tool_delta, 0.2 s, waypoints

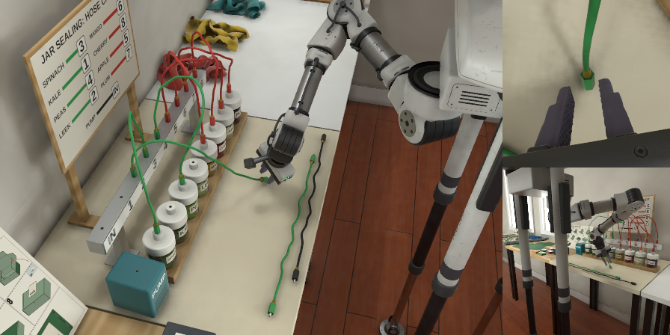R 48 1049 1081, -20 90 39, -54 -43 72, 26. Base. Camera 1896, 0 69 73, 100 0 0

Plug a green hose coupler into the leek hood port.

R501500505501496506500 B500500500
